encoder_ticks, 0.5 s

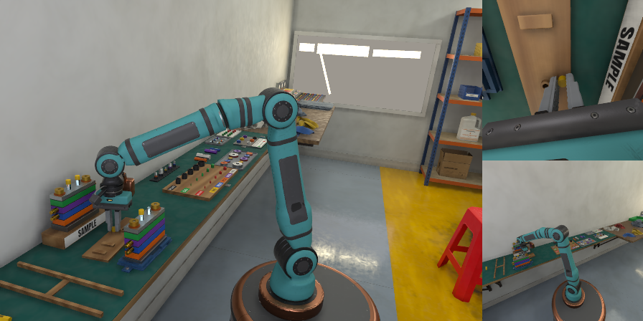R joints -10 9 104 0 67 108, 710 116 823, 0 0 -100, 99 -13 0, 14. Base. Camera 435 1218 1442, -11 -94 -32, -99 9 6
1933,2146,3234,2050,2809,3271,14,0,0,2048

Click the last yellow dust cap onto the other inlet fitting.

1908,2101,3195,2049,2892,3297,0,0,0,2048
